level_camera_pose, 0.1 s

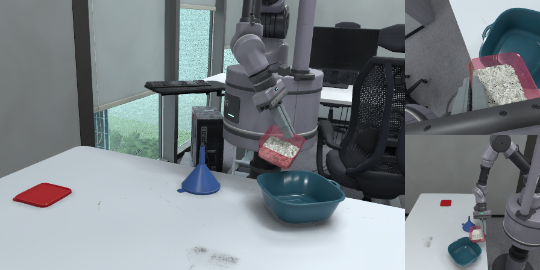R 252 300 1012, 50 86 -8, -51 22 -83, 4. Camera 1213, 1 30 95, 100 -4 0
R563575503550586492449522417004

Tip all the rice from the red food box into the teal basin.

R564575503549587493447523418000
